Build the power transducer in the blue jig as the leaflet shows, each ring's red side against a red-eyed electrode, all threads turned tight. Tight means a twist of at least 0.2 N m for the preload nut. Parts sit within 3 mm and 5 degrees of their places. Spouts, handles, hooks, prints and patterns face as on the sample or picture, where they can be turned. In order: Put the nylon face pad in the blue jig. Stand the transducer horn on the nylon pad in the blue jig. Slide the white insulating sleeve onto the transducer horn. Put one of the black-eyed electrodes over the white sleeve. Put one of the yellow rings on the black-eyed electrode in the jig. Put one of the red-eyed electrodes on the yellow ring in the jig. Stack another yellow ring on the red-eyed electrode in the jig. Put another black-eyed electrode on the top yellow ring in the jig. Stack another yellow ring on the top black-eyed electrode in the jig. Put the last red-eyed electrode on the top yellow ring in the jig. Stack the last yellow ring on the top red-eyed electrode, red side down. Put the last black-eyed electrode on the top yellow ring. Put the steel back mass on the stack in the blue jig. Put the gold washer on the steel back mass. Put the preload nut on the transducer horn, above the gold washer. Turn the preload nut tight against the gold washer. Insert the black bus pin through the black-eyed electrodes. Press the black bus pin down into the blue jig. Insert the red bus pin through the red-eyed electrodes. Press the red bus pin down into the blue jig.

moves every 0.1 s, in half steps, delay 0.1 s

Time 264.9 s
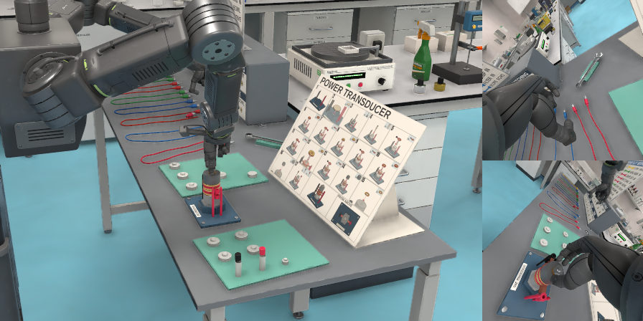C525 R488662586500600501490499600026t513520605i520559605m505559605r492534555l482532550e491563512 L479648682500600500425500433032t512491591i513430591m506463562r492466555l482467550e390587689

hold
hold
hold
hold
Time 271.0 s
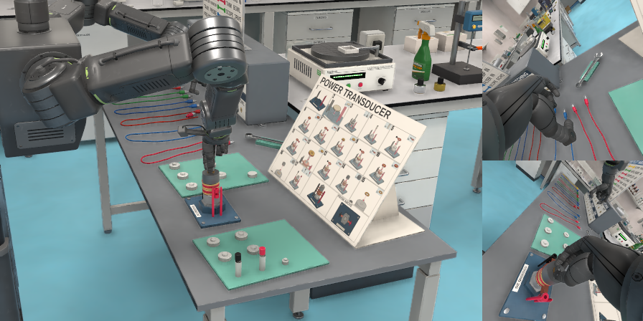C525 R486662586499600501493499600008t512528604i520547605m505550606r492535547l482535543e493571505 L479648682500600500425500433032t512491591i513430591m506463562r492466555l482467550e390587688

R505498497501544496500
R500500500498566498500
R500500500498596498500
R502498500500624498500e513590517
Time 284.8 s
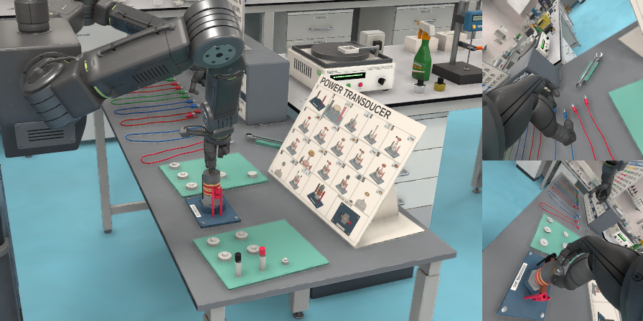C525 R488662586500600502490498599026t513520605i520559605m505559605r492534555l482533550e491565511 L479648682500600500425500433032t512491591i513430591m506463562r492466555l482467550e390587688

hold
hold
hold
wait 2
R495502497e505512493
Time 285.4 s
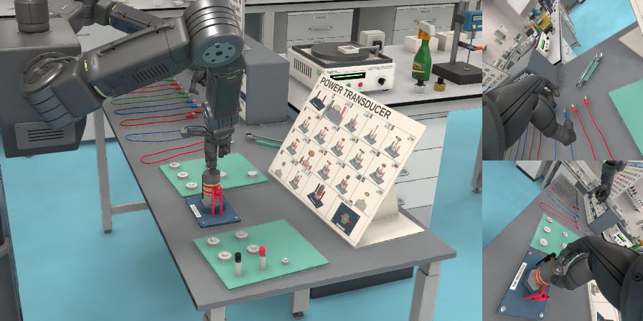C525 R488662586500600502490498599026t513520605i520559605m505559605r492534555l482533550e491564511 L479647682500600500425500433032t512491591i513430591m506463562r492466555l482467550e390587688

Re506514491
hold
hold
hold
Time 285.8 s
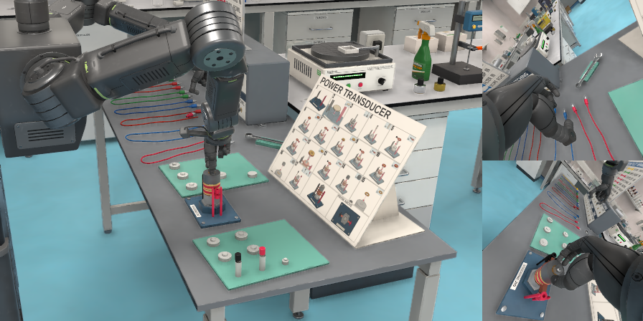C525 R488662585500600502490498599026t513520605i520559605m505559605r492534555l482533550e492566510 L479647682500600500425500433032t512491591i513430591m506463562r492466555l482467550e390586688

hold
Rt500505500i500496500m500495500
hold
Rt500505500i500495500m500495500
Rt500504500i500495500m500495500
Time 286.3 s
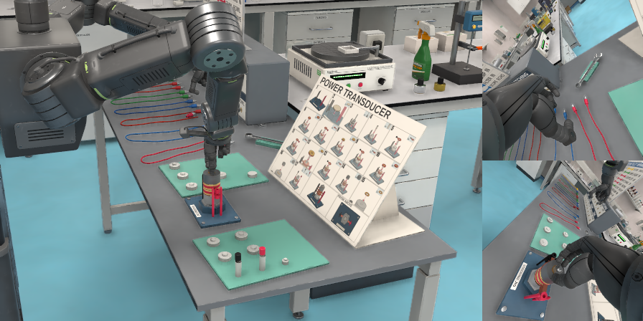C525 R488663585500600502490498599019t513524605i520555605m505555605r492534555l482533550e492566510 L479647682500600500425500433032t512491591i513430591m506463562r492466555l482467550e390586688

Rt500504500i500495500m500495500
Rt500504500i500495500m500495500
Rt500500499i500495500m500500499
Rt500505499i499498500m500498499
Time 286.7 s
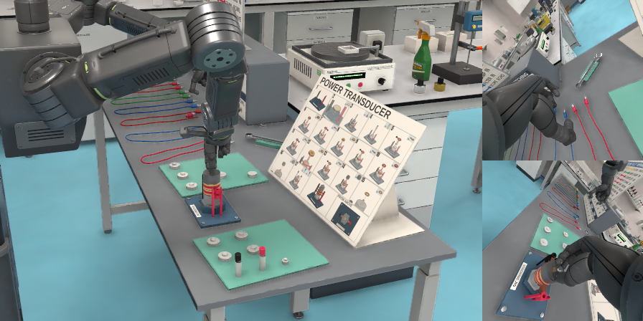C525 R488662586500600502490498599012t513526605i520551606m505551606r492534555l482533550e492566510 L479647682500600500425500433032t512491591i513430591m506463562r492466555l482467550e390586688

R496500497t501511497i499497499m500495498r500500498l500500499
Rt501512497i499496498m500494498l500500498
R490502498500510502500r500500497
R490502498500528502500t501511497i499494498m500494498l501500498
R493502496498560500500r500500498l501500498
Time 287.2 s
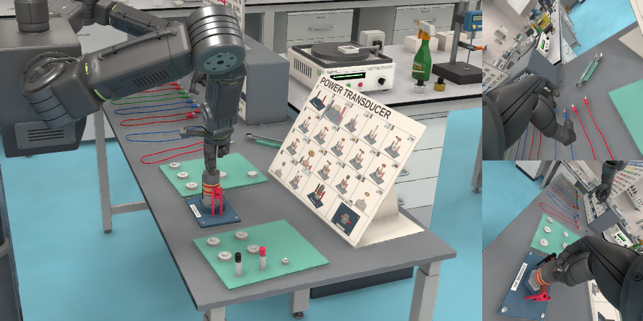C525 R487663586499600502493498600010t512527604i520550605m506550605r492534553l482533548e493571505 L479648682500600500425500433032t512491591i513430591m506463562r492466555l482467550e390586688

R501502496498598498500t502513496i499494498r500500498
R507500495501628496500t504515495m499493497r500500498l500500498e513636468
R509500498503646495500t506516495i499494498m499492497r500500498l500500498e514604519
R506498501505654495500r500500498e516550581 Le504498499
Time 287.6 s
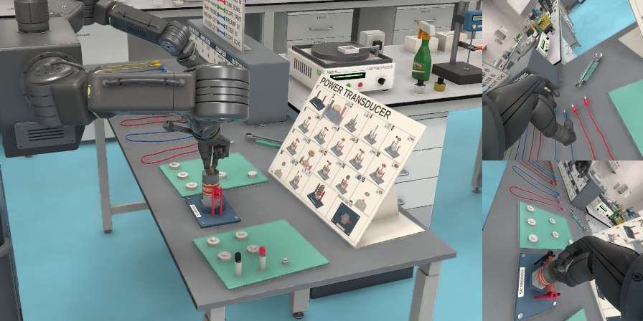C525 R487663585500600499547501588009t510528604i520549605m505551605r492534550l483533545e496591497 L479647682500600500425500433032t512491591i513430591m506463562r492466555l482467550e390586689

R502498502505654497500i498493498r500500498l500500498e511488637
R499498504503652496500i498492497l500501499e495408689
R500498500501652496500e465364715
R503498496497652493500r499501499l500501499e439362712
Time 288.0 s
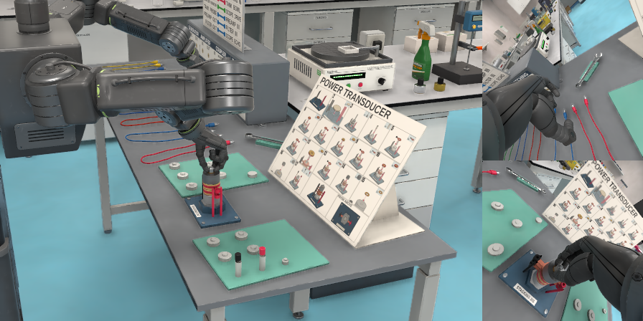C525 R487663586499600500593501537009t512529604i520550605m505551605r492534549l482533544e497589512 L479647682500600500425500433032t512491591i513430591m506463562r492466555l482467550e390586688

R503496495497654493500e424394685
R503496496497654493500e425430652
R501496496497654495500e431456621
R499496496499640496500t502514495r500501499l500501500e445478591
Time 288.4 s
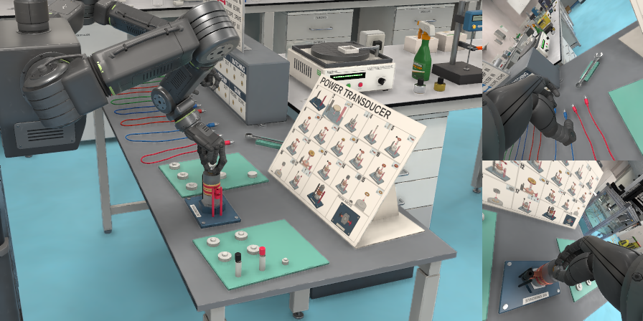C525 R488663586501600499591499459009t513529604i521550605m505550605r491535548l482534543e488571541 L479648682500600500425500433032t512491591i513430591m506463562r492466555l482467550e390586688

R498496498500618498500e458490565
R498496500500584498500
R498496500500550500500
hold
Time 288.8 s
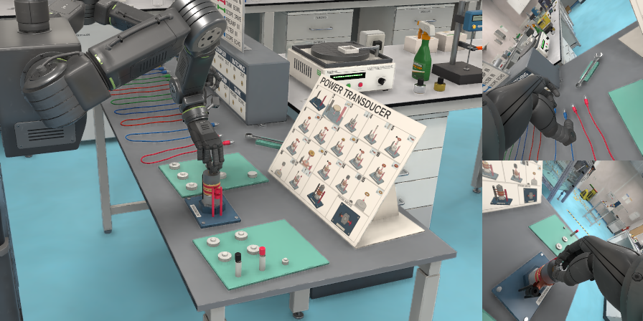C525 R488663586501600498551498414009t514528604i521550605m505550605r492535547l482535543e481568553 L479648682500600500425500433032t512491591i513430591m506463562r492466555l482467550e390586688

Rt500512496i498493498m500494498r500501499
Rt500510497i498494498m500495498
hold
hold
hold
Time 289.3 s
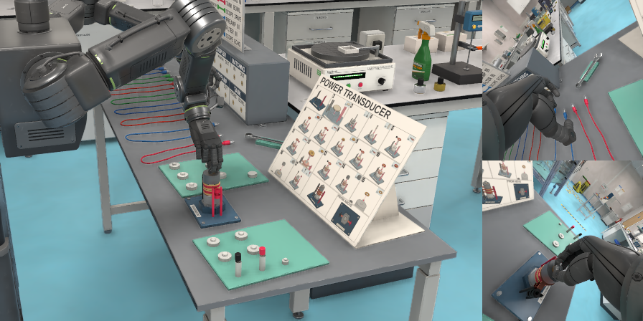C525 R488663586500600498545498411010t514528605i520551606m505550606r492536547l482535543e481568554 L479647682500600500425500433032t512491591i513430591m506463562r492466555l482467550e390586688

hold
R501496496
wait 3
Rt500505499i499497499m500497499e495496505 L498498489500506500500
R499494496t500501500i501500500m500499500 L501498476500514500500
Rt500499500i500501500m500501500 L504498442500532500500
R498492498t500499500i500502500m500502500 L506498407500554498500
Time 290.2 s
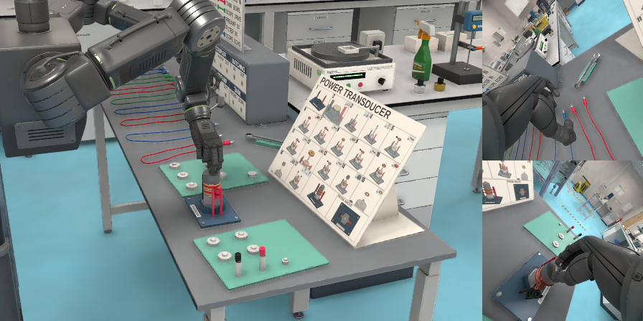C525 R488662586500600498545498411012t514526605i521551606m505551606r492536547l482535543e480568554 L479647679500600500421500438032t512491591i513430591m506463562r492466555l482467550e390586688

R498484498t500498500i499503500m500503500 L508498369500576498500
R498470498t500498500i500503500m500503500e490478498 L511498343498592498500
R501444494t500494500i500506500m500507500r500499503l500499502e481454492 L510498329498600500500
R508420489500498500500l500498503e473432482 L512496321498606500500
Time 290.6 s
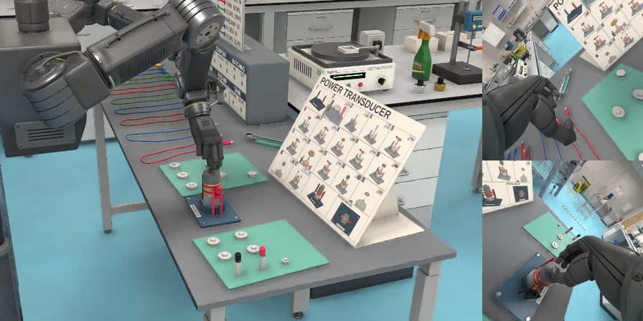C525 R488660586500600498545498411017t513524605i520554606m505554606r492536547l482535543e480566553 L481648662500600500404500470032t512491591i513430591m506463562r492466555l482467550e392586688

R524420470500494500500t499496499m500504499r500498506l501498505e486434460 L510496318496608497500
R547436448500488500500r500499503l500500503e504448438 L512496319496608497500
R577462422500482500500l500500503e515460424 L512498317496608497500
R603482402500478500500r500500502e524470411 L512498317496608497500
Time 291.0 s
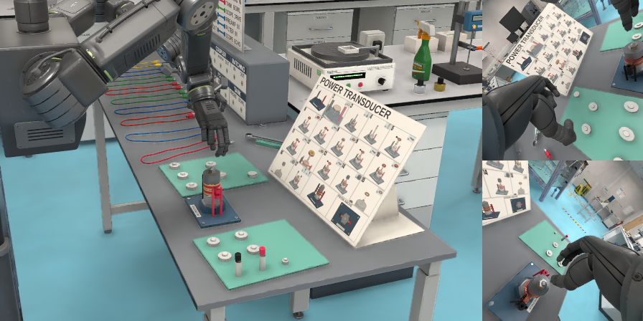C525 R492648581501600498549498413026t513520604i520559606m505559605r492534552l482533547e478556548 L483647635500600500404500526032t512491591i513430591m506463562r492466555l482467550e402583686

R618492389500474500500r500500503l501499502e528480404 L512502317496608497500
R624498382500472500500r500500502 L512506321496606497500
R623498378500472500500r500500502e535502376 L512524331497598495500
R618500371500470500500e537518358 L510540349497588495500
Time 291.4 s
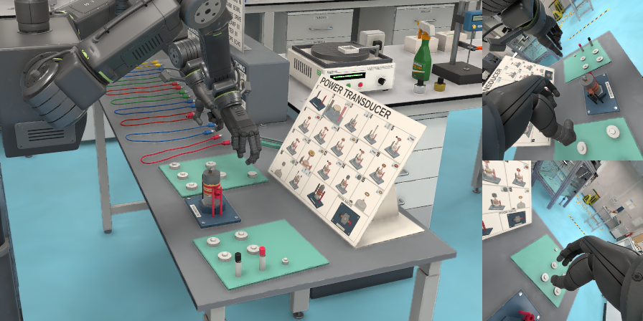C525 R510647565500600499560499420026t513520604i520559606m505559605r492534554l482533550e482552534 L485648608500600499433501574032t512491591i513430591m506463562r492466555l482467550e420580679

R607500362500470500500e535534336 L507544385496566497500
R597502354500470500500e524548319 L504538421496544497500
R584502346500472498500e508558310 L498524457498524500500
R573500341500472498500e488566306 L496512479
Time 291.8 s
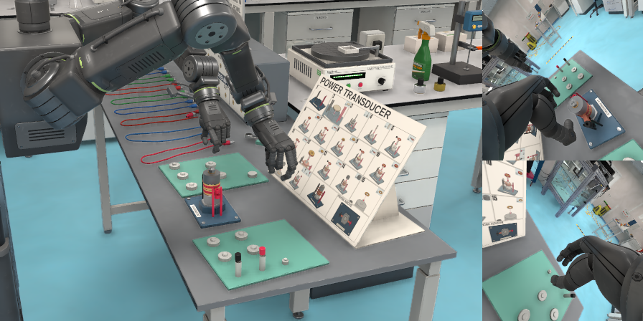C525 R528647545499600499572500431026t513520604i520559606m505559605r492534555l482533550e487555510 L487654590501600498462502593032t512491591i513430591m506463562r492466555l482467550e435586669

R565500338500470498500e470580306
R561500339500470498500e456600314
R559502349500474498500e447606336
R553502366500478498500e448604371
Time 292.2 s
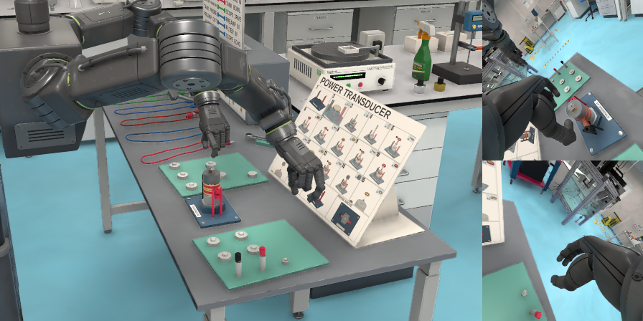C525 R538647521499600500582501443026t513520604i520559606m505559605r492534555l482533550e484566480 L486655589500600498465502594032t512491591i513430591m506463562r492466555l482467550e437588668

R539500400498484498500e458578414
R526498434498490498500e471550449
Re486526477
hold
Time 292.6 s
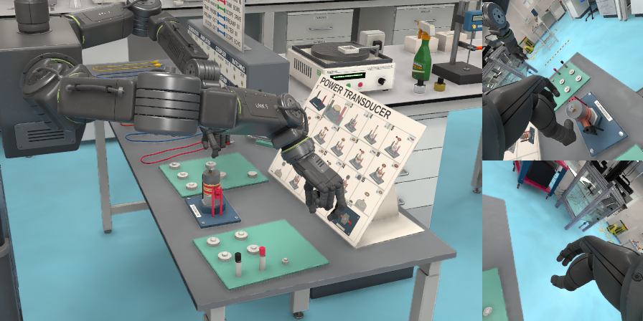C525 R545647505500600500587500450026t513520604i520559606m505559605r492534555l482533550e476580462 L487655588500600498465502594032t512491591i513430591m506463562r492466555l482467550e437588668

R499498496
hold
hold
hold
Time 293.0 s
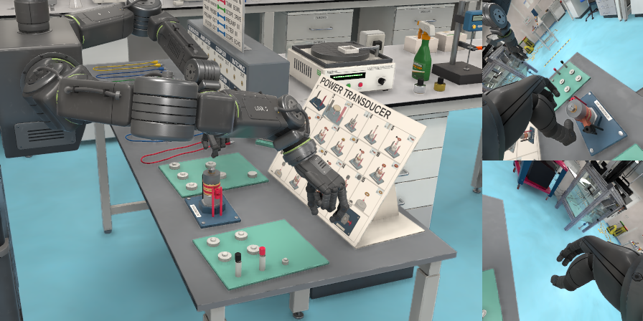C525 R545647504500600500587500451026t513520604i520559606m505559605r492534555l482533550e475581461 L487655589500600498465502594032t512491591i513430591m506463562r492466555l482467550e437588668

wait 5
R497498504 L497500504
R497498505
hold
hold
